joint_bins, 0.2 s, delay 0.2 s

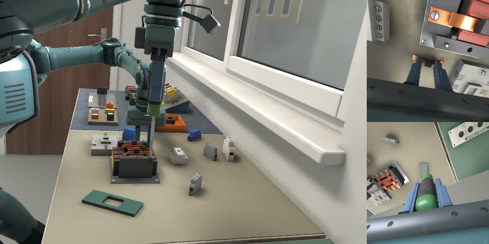R joints 134 46 -105 88 120 -108 -129, 436 -261 271, 0 1 -100, -14 -99 -1, 29. L joints 101 26 -100 99 99 -83 -13, 446 71 27, 0 0 -100, -100 -9 0, 24. Torso joints 243. Base. Camera 377 -850 402, 19 94 -29, 98 -16 12

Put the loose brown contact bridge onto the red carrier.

128 128 128 128 128 128 128 0 128 128 128 128 128 128 128 57 128 128 128 128
